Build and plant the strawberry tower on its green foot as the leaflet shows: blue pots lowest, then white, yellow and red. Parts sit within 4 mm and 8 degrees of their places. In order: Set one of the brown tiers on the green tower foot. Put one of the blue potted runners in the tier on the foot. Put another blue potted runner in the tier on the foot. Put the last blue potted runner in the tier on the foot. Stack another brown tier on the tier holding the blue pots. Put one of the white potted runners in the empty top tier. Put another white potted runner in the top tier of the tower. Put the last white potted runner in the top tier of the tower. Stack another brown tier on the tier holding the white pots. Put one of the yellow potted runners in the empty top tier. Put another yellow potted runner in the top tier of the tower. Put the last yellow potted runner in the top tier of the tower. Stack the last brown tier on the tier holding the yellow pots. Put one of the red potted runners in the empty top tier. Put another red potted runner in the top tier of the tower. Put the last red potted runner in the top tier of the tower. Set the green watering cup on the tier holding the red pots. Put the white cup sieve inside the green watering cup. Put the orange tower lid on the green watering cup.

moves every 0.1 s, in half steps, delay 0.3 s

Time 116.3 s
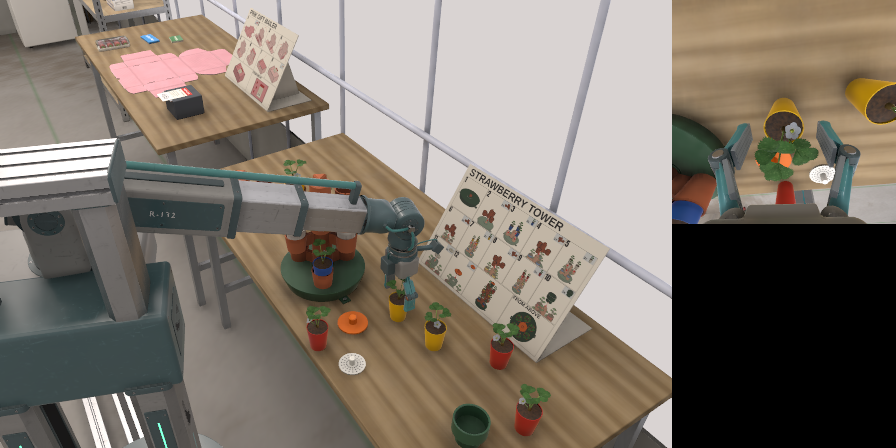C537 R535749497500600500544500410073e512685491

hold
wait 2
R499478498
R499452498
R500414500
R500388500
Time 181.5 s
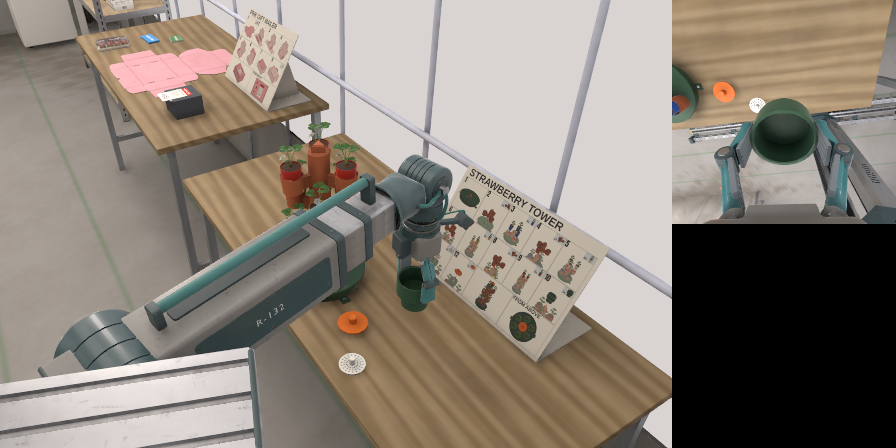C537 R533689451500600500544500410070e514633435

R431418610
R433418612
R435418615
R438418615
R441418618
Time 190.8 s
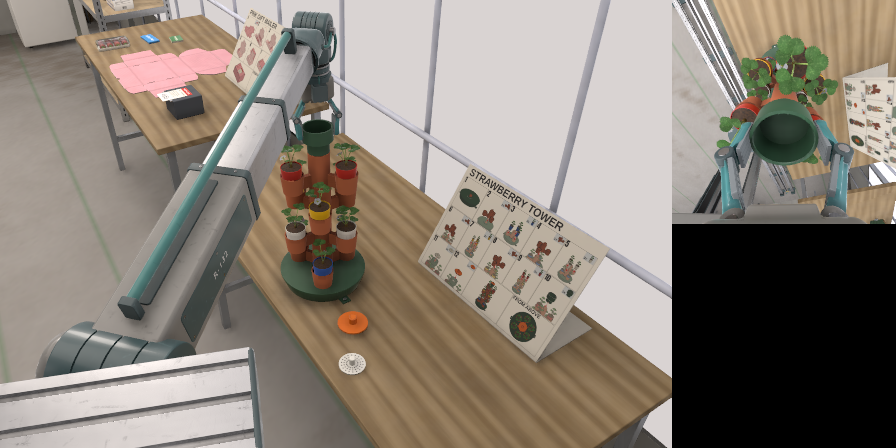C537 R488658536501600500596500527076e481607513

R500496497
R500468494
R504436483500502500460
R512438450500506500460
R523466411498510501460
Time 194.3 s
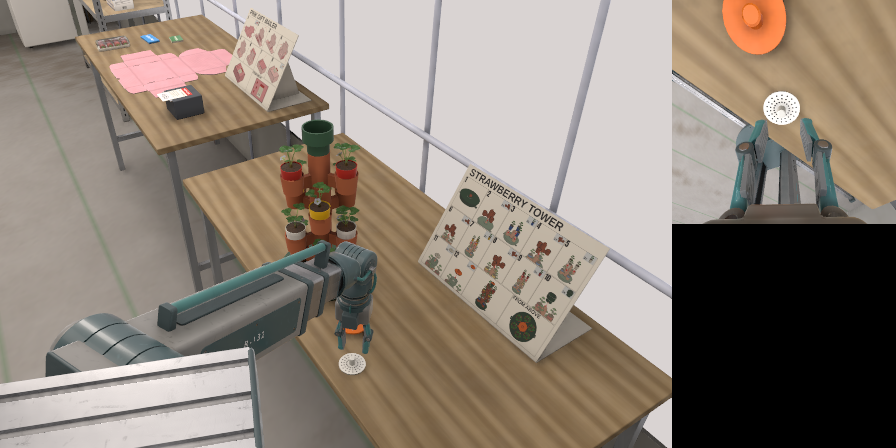C537 R507748460500600500597500476041e494682440

R494556502
R494562502
R497546503
R498532501
R500528500500500500469
R500522500
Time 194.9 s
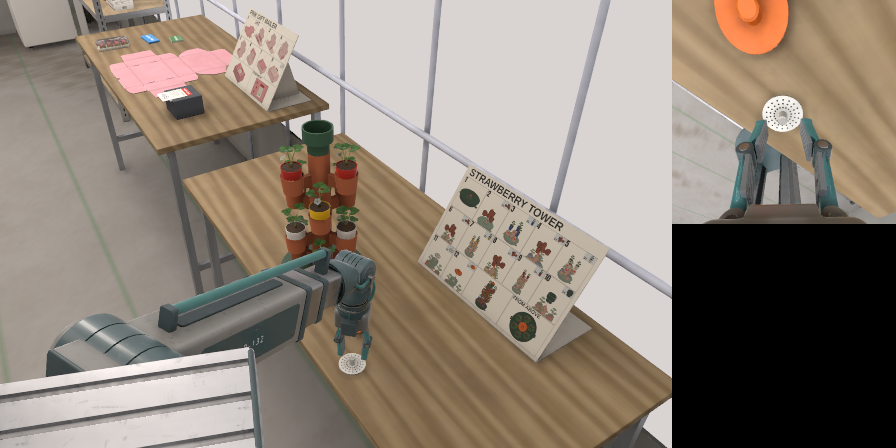C537 R507755460500600499597500476041e494689441

R500516500
hold
hold
hold
hold
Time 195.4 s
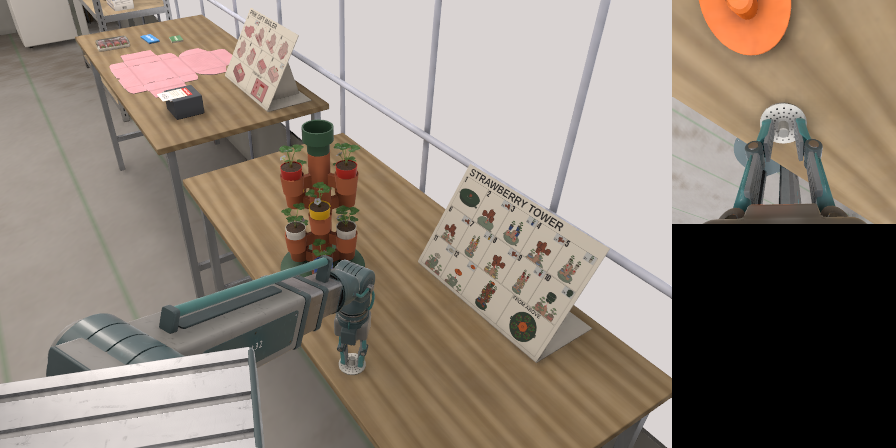C537 R507760460500600499597500476014e494692441

hold
R500478500
R500450500
R500410500
R499382498
R499362498
R500354500
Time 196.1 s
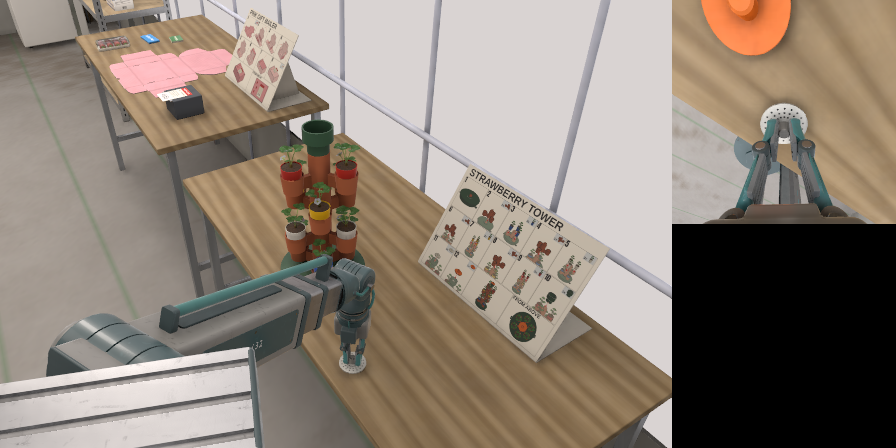C537 R507756460500600499597500476013e494687441

R500348500
R500348500
R500346500
R500346500
R498346501
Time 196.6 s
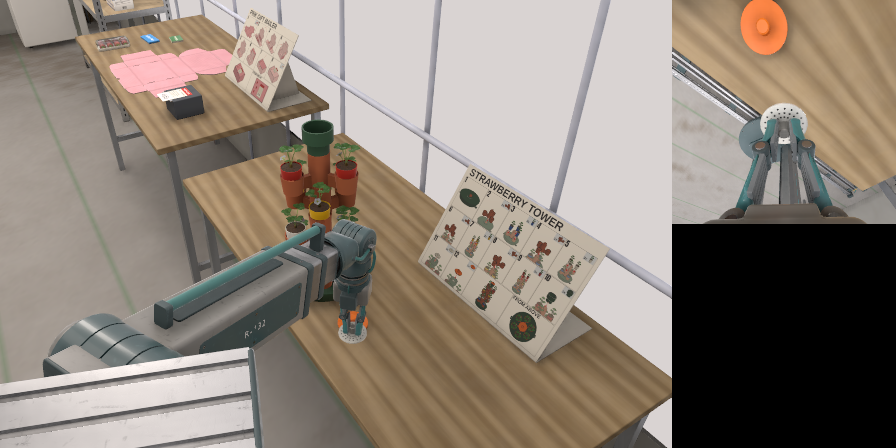C537 R507728460500600500597500476013e493664440

R497348503
R496350514
R492354531
R486362554
R482374577
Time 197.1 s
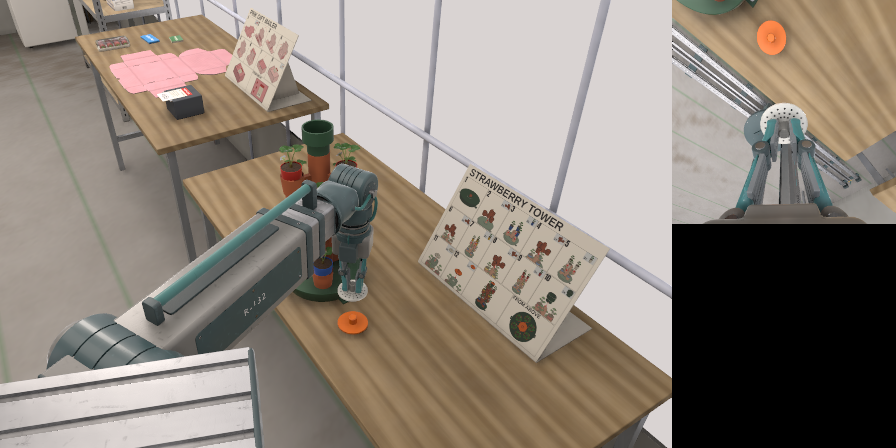C537 R506698461500600500597500476013e493639440

R478386596
R474398610
R472406620
R469414625
R469420628
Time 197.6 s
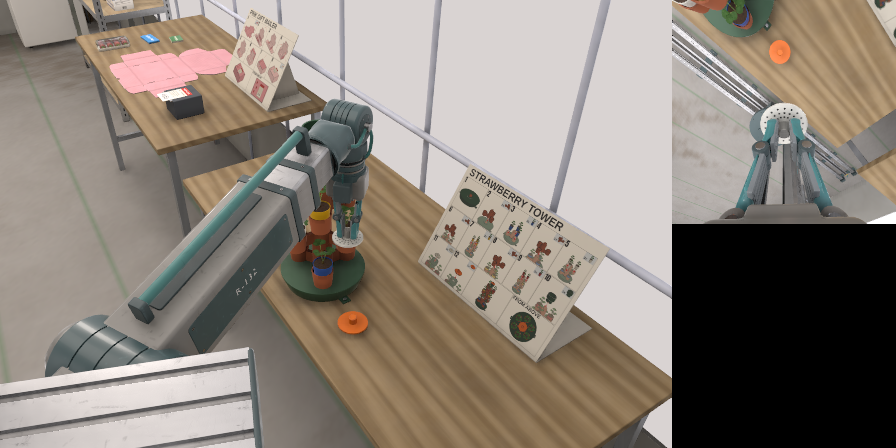C537 R503672473500600499597500476013e491619454

R468426631
R468428631
R468430634
R467434635
R467438635
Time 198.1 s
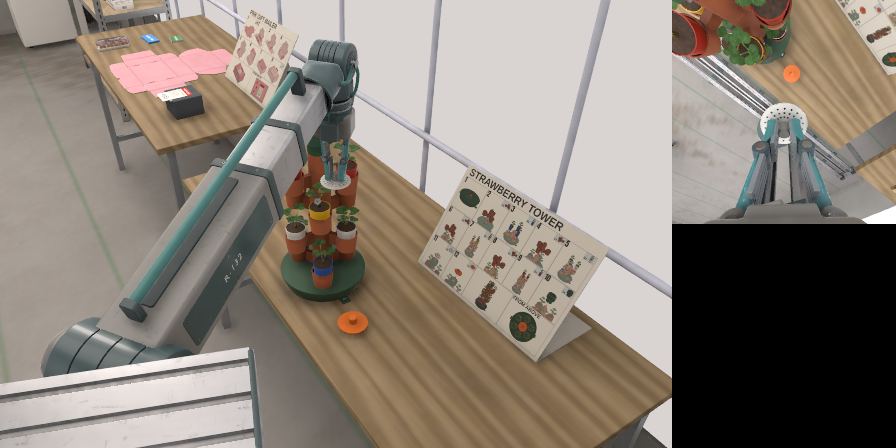C537 R497655498500600499597500476013e488604479

R467452635
R468472628
R476502603
R482528571
R490530538
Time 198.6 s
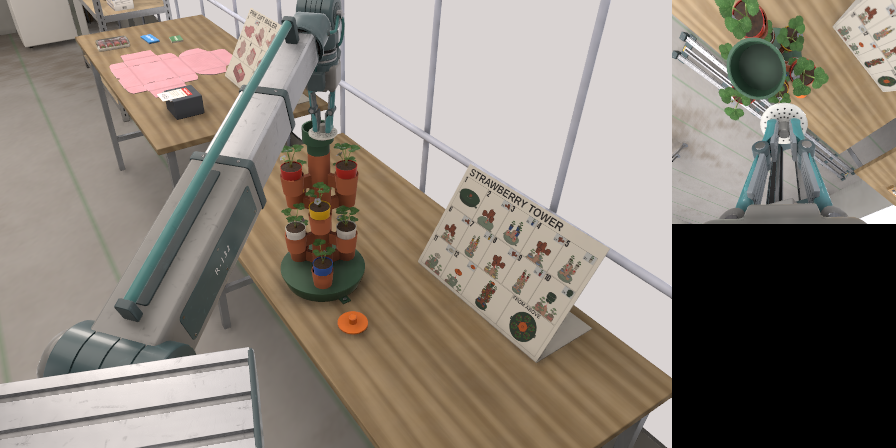C537 R491643524500600499597500476013e483593505

hold
hold
hold
hold
R501504502
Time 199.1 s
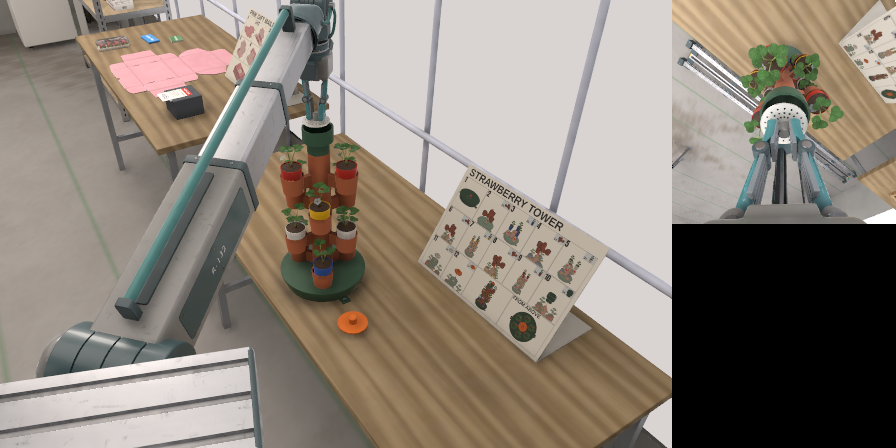C537 R488646536500600499597500476013e481596513

R501508502
R503512500
R503514500
R503514500502502499500
R503514500
R503514500
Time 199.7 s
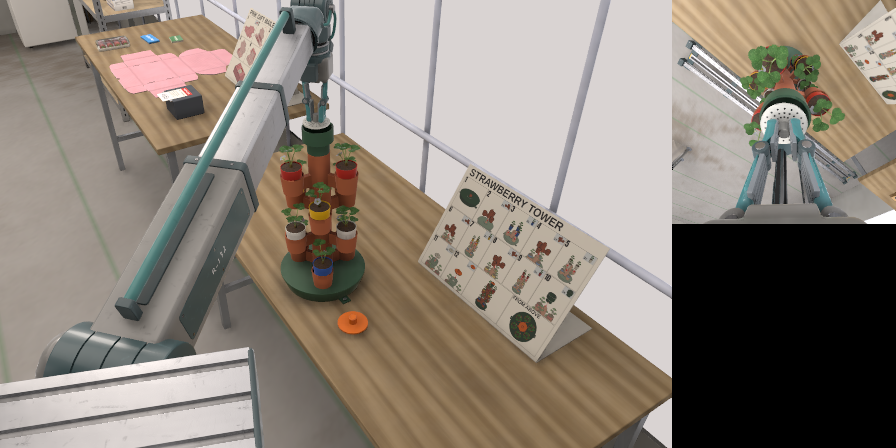C537 R488648536500600499597500476013e482598513

R500514500500500500500
R500516500
R500516500
R500516500
R500516500
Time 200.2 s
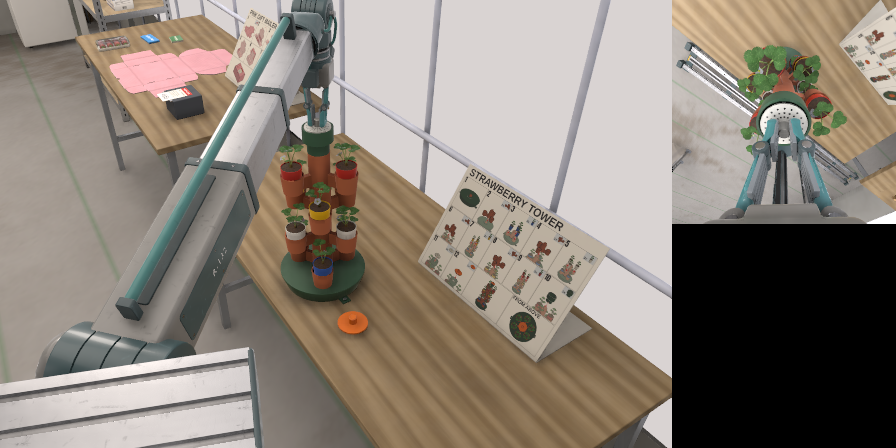C537 R488651536500600500597500475013e482600513

R500516500
R500516500
R500516500
R500514500
R500514500
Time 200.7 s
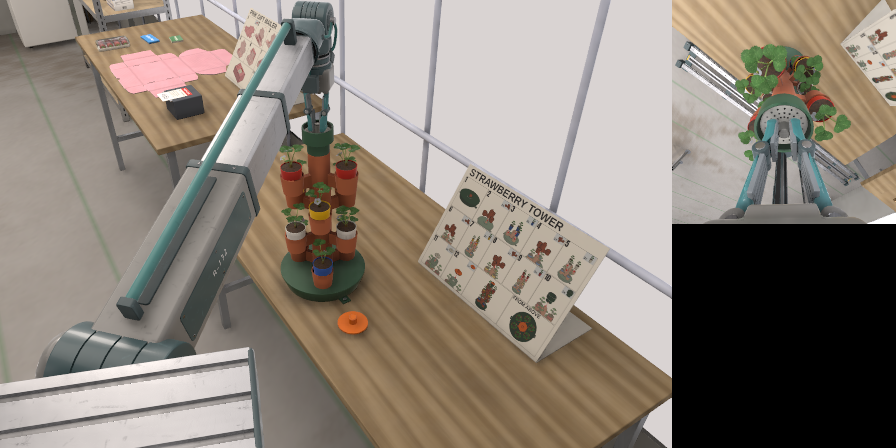C537 R488654536500600500597500475013e482603513

R500514500
R500512500
hold
hold
hold
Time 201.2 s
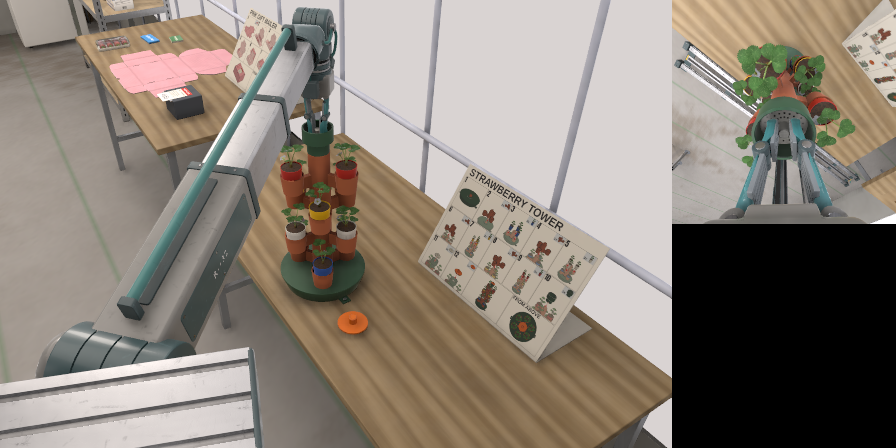C537 R488657536500600500597500475013e482606513

hold
R500502500500500500510
R500502500500500500508
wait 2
R500488500
R500454497
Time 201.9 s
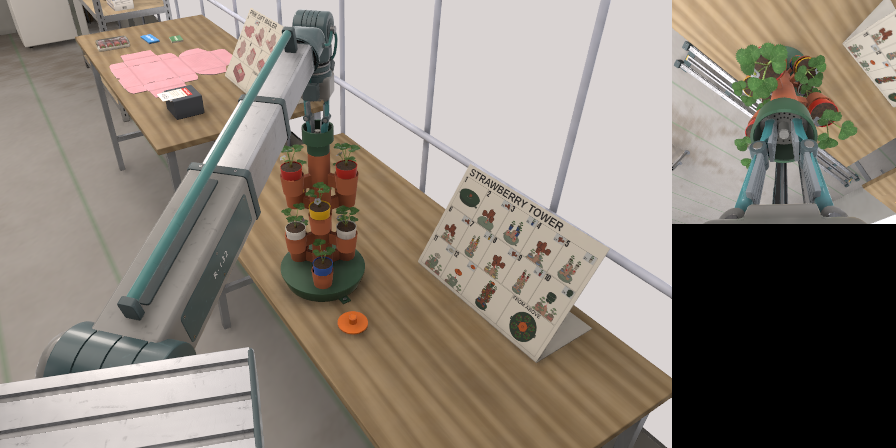C537 R488658536500600500597500475023e482606513

R507428483500500500525
R522432446
R537460409
R549496383
R553522372
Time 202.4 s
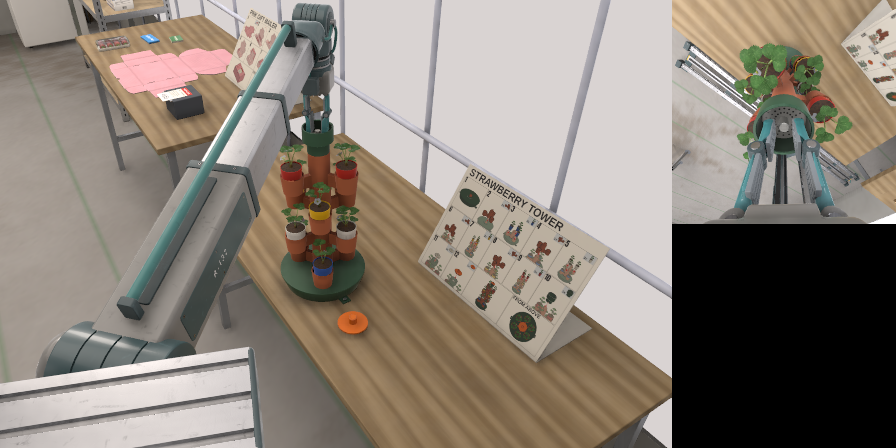C537 R489651535500600500597500476025e483599511

R554540370
R551554373
R549568380
R546584391
R537602409
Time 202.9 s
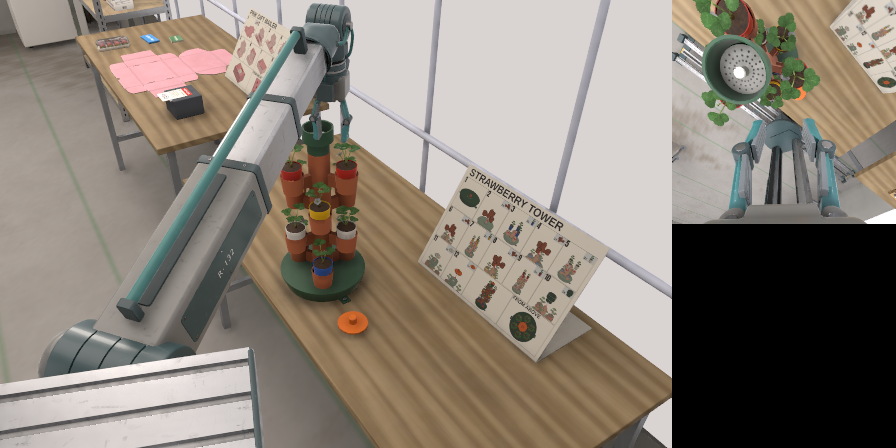C537 R499651512500600500597500475046e491602487

R529618430
R517632456
R509640476
R505644490
R502646496
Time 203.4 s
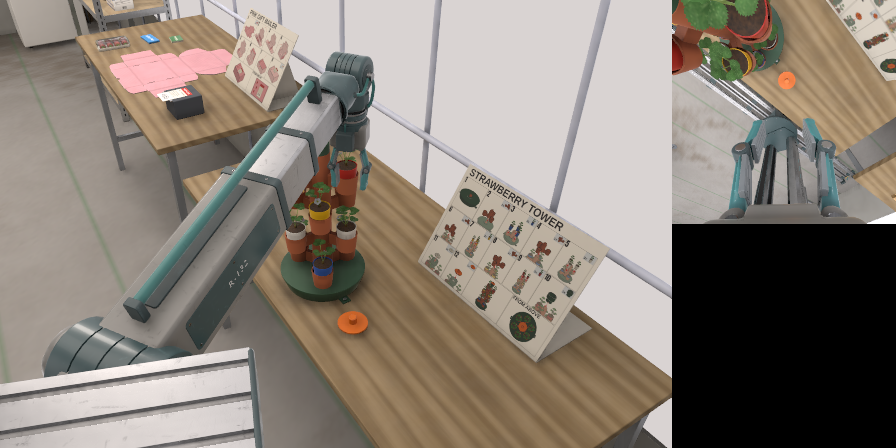C537 R507670493500600500597500475046e496620470

R502646499
R500646500
R500646500
R500646500
R499646498
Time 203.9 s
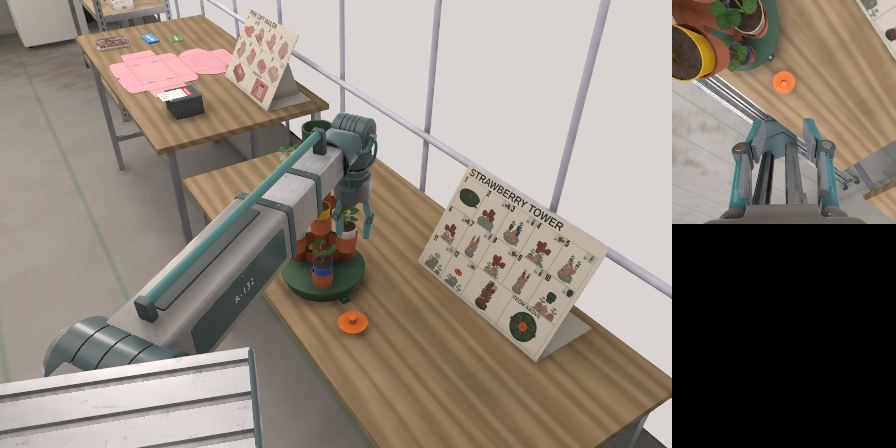C537 R508699491500600500597500476046e496645469

R499644498
R500640500
R500630500
R500610500
R500584500
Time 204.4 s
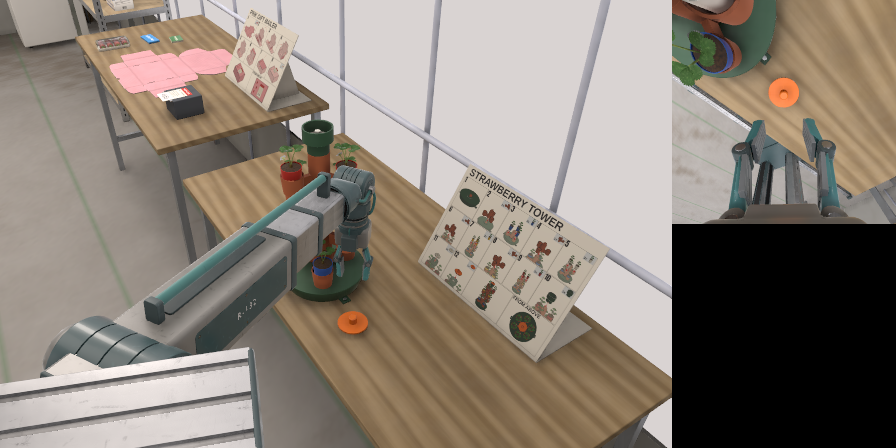C537 R507728491500600500597500475046e496669469

R500550500
R500524500
hold
hold
hold
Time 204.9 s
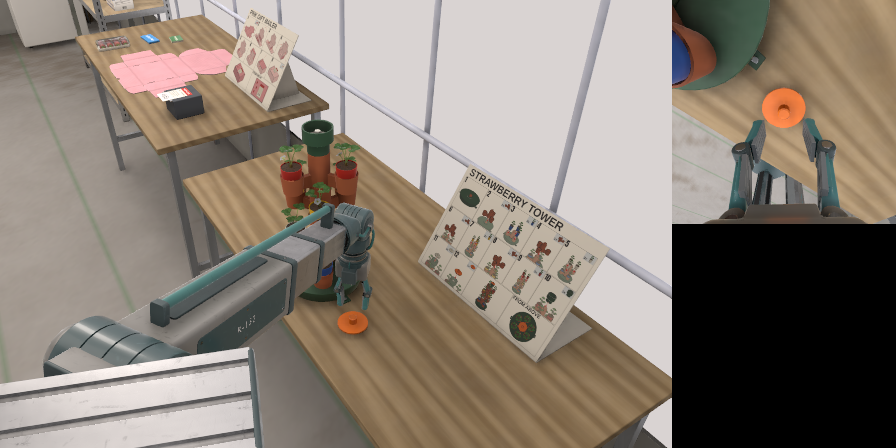C537 R508747491500600500597500475046e496683470

R499532498
R497560497
R497570497
R499556498500500500470
R500534497
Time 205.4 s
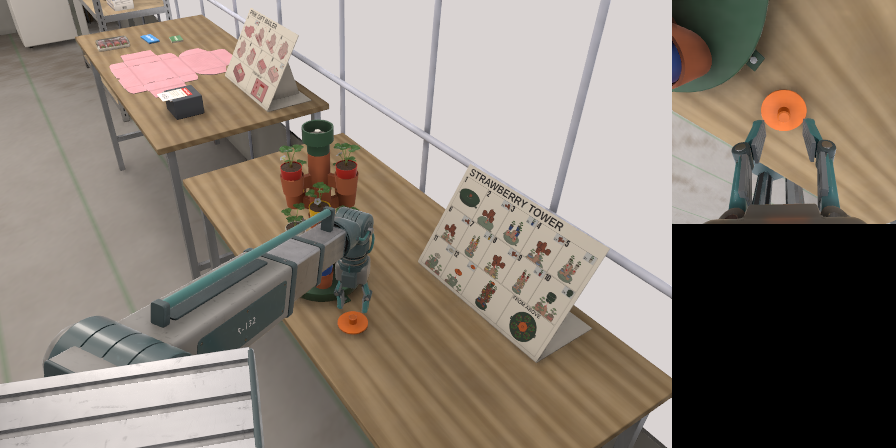C537 R507751491500600500597500475046e496686470

R502518499
hold
hold
hold
hold
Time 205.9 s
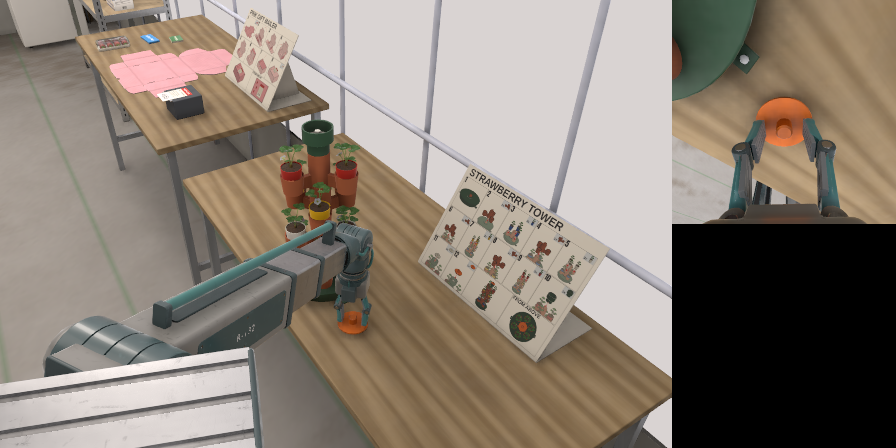C537 R507758491500600500597500475044e496693470

hold
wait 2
R498500501500500500496
hold
hold
R500476500
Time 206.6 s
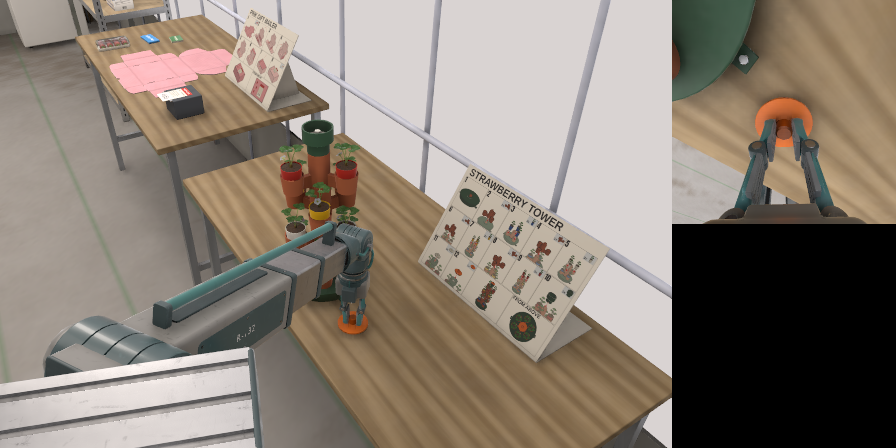C537 R507758491500600500597500475019e497693470

R500446500
R502410499
R500382497
R500364497
R499352498
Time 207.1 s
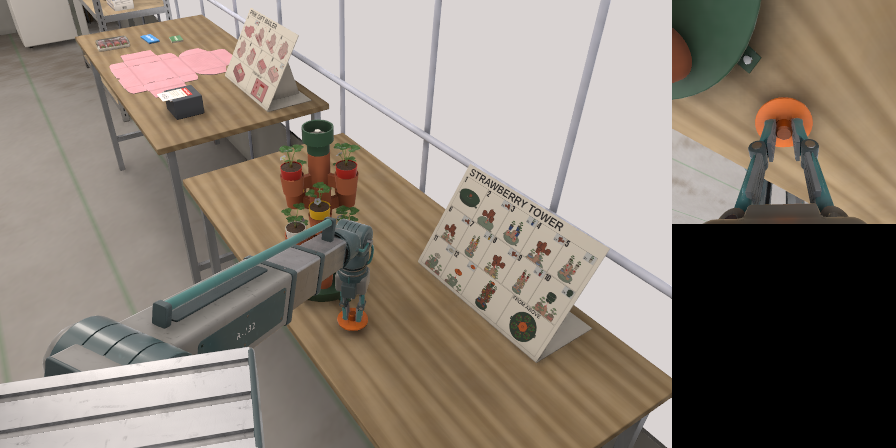C537 R507752491500600500597500475019e496687470

R500348500
R500348500
R500348500
R500348500
R500346500
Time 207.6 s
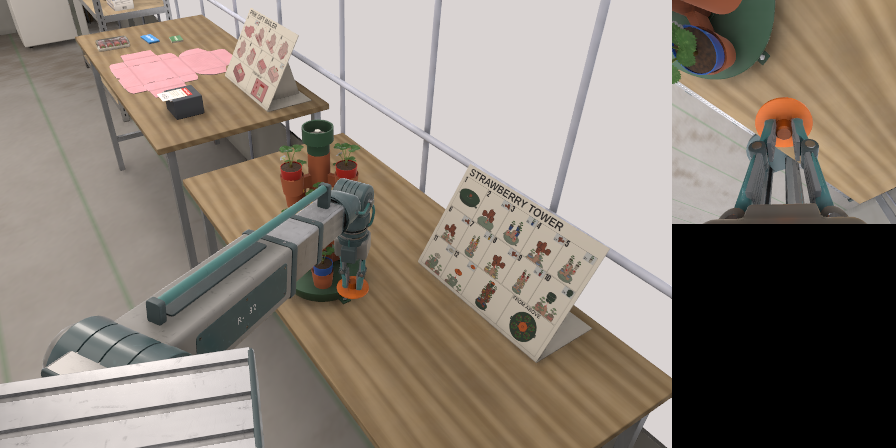C537 R507723491500600500597500475019e496663469

R500346500
R500346500
R500346500
R500346500
R500346500
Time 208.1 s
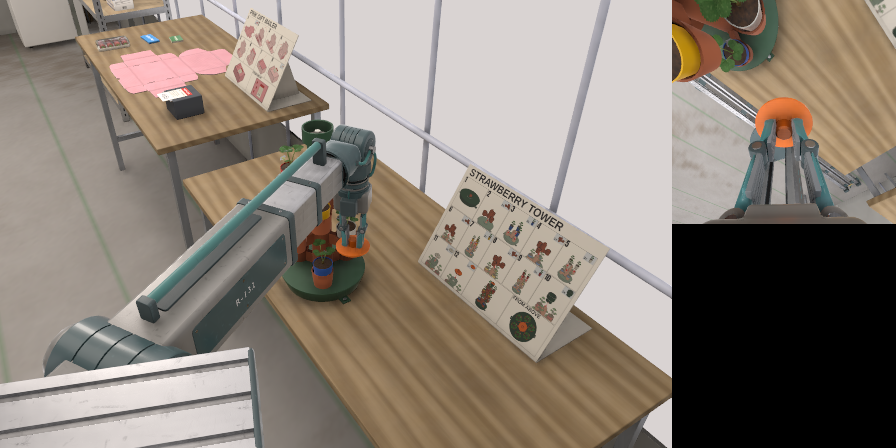C537 R507693491500600500597500475019e496637468

R498348504
R495350512
R485360537
R474376565
R461404595
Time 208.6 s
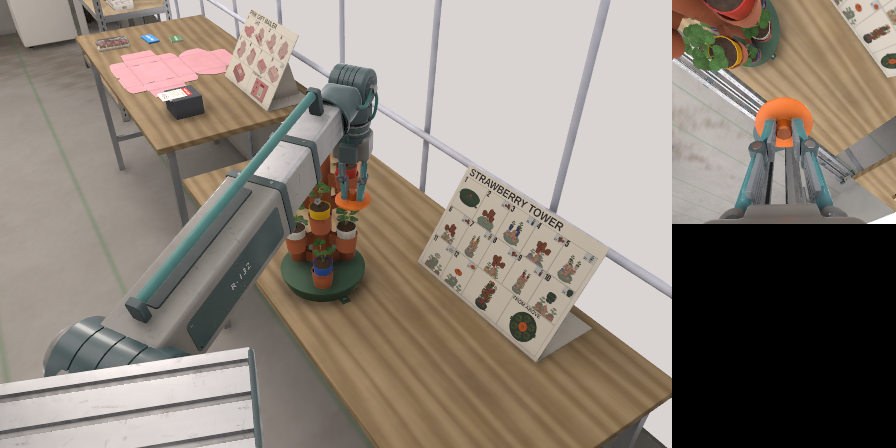C537 R507663491500600500597500475019e496612469

R452432619
R446458632
R441476639501500502500
R442488638
R446498632
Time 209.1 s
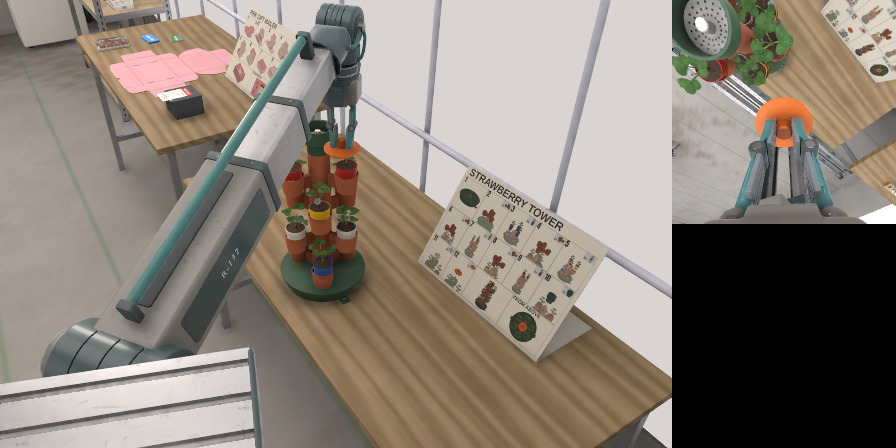C537 R500644509500600500597499475019e491595487

R456508610
R464518584
R478516551
hold
hold
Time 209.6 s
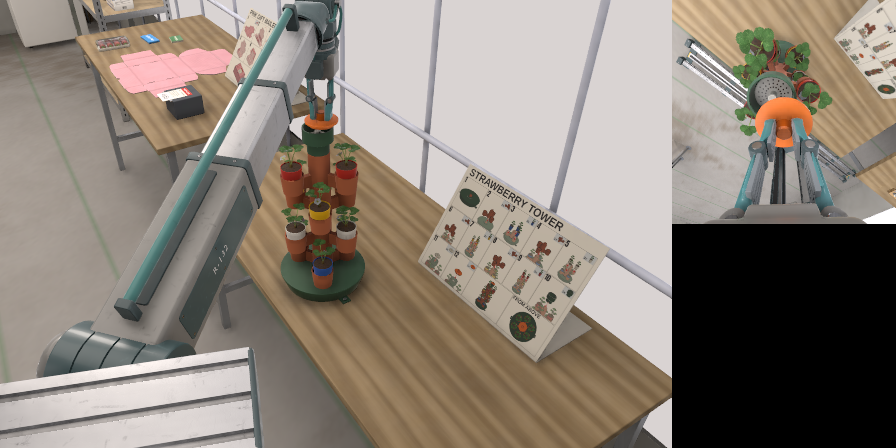C537 R490644533500600500597500475019e483594510

hold
hold
R500504500
R500508500
R501512502
R501514502
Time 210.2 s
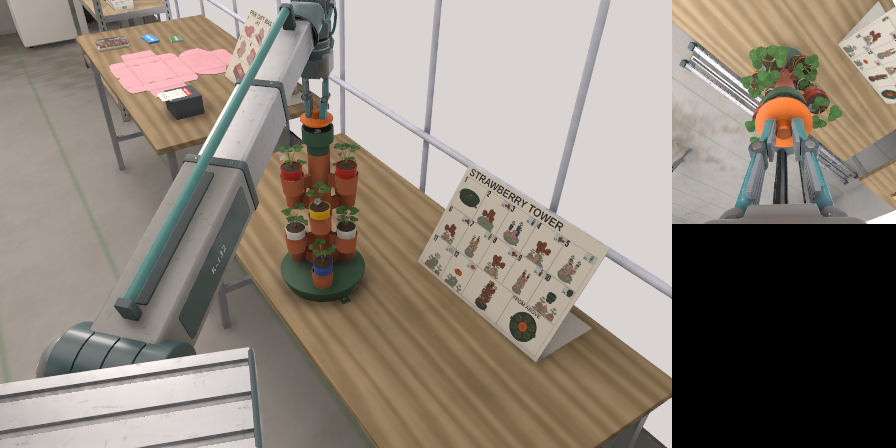C537 R488645536500600500597500475019e482595513

R503516500
R503516500
R500516500
R500514500
R500512500
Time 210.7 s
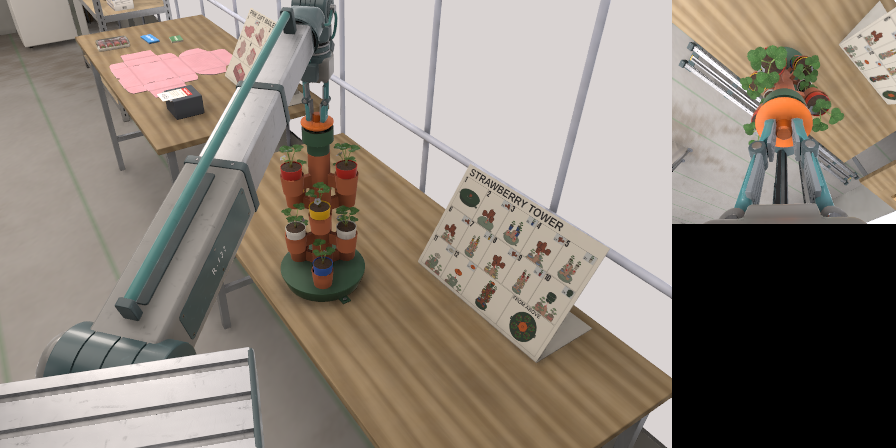C537 R488648536500600500597500475019e482598513

hold
hold
hold
R500502500500500500523
hold
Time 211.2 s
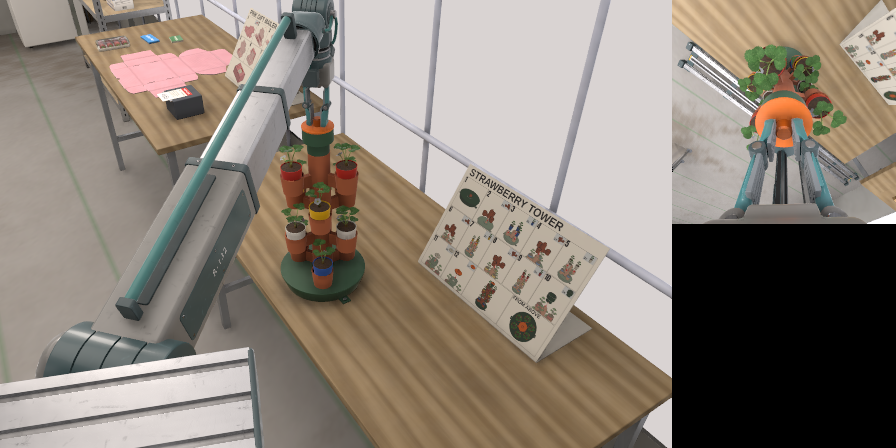C537 R488650536500600500597500475019e482599513

hold
hold
hold
hold
R507488499
R519462494
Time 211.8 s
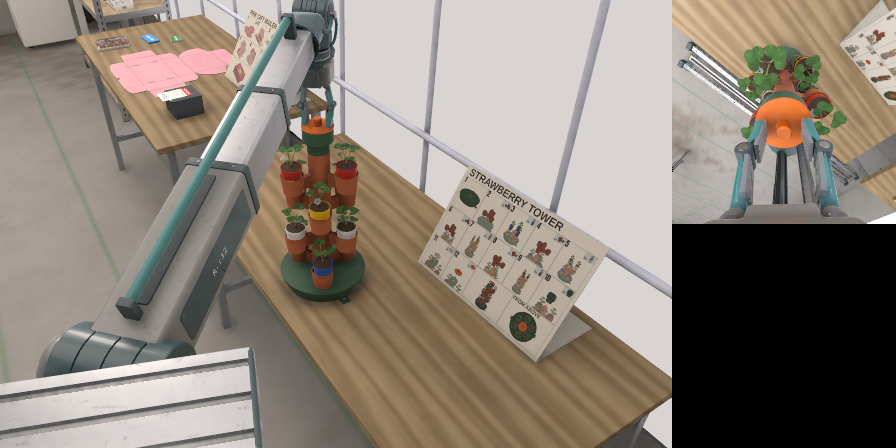C537 R488650536500600500597500475042e482600513

R543448489500500500538
R577452478
R607470471
R624484466
R627492463
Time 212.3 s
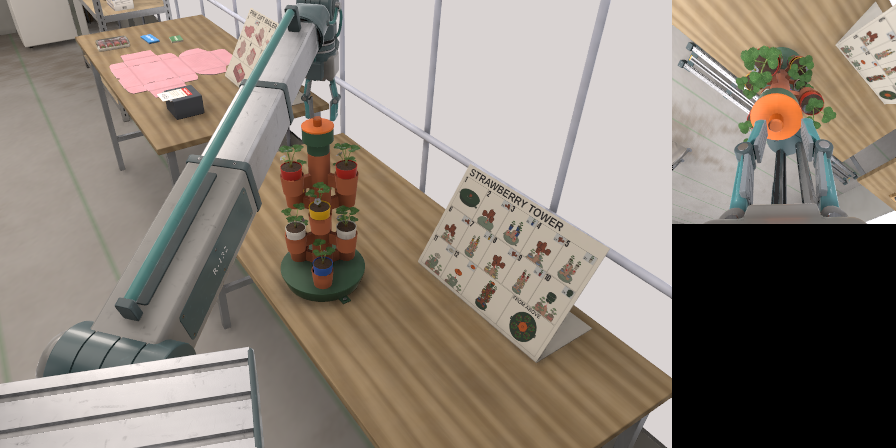C537 R494644535500600500597500475045e487594512

R624496463
R611496467
R595498473
R568498481
R540498489
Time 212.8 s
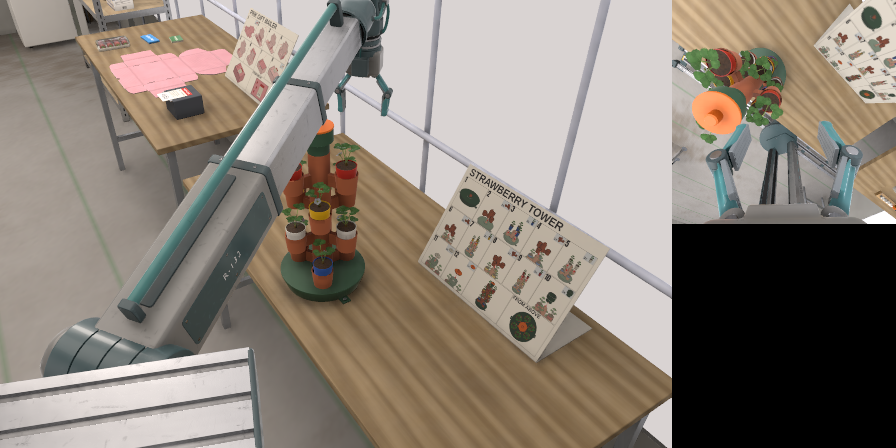C537 R518642528499600500597501475080e508592506

hold
hold
R500500500
hold
hold
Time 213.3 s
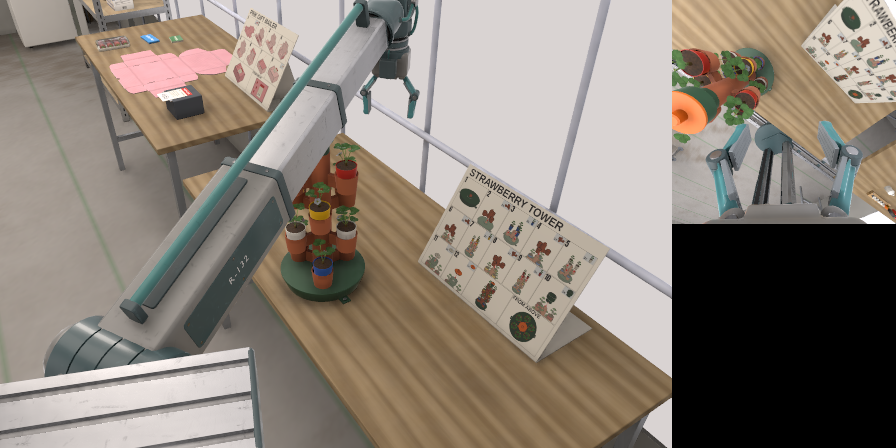C537 R527641525500600500597500476080e516592504

hold
hold
hold
hold
hold
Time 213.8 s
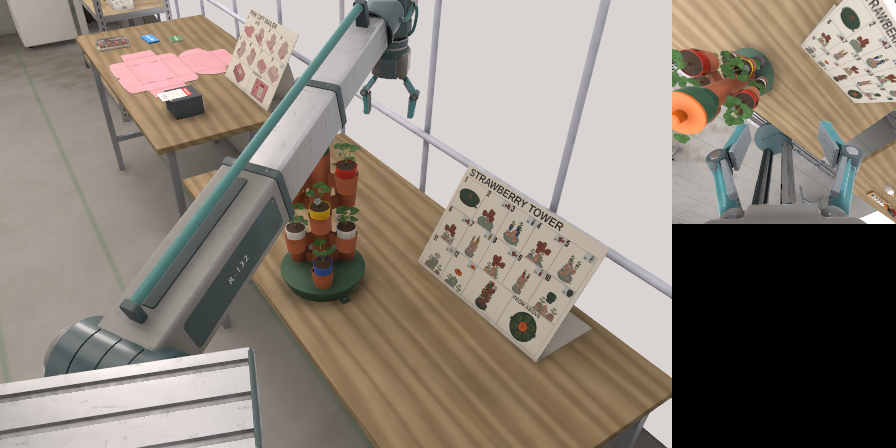C537 R527641525500600500597500476080e516592504

hold
hold
hold
hold
hold
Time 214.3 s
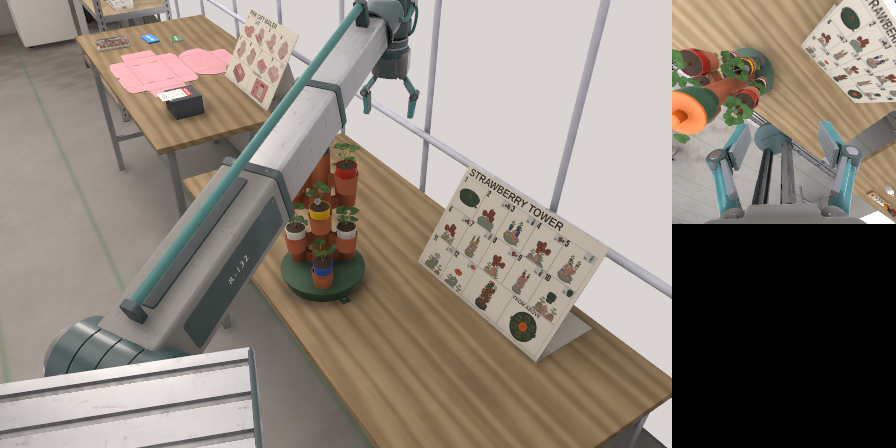C537 R527641525500600500597500476080e516592504

done
